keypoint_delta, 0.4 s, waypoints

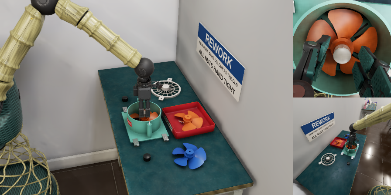R -11 937 1218, 0 100 1, 5 1 -100, 50. Camera 1025, 0 58 82, 100 0 0

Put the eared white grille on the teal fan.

R524471545467501494534499501
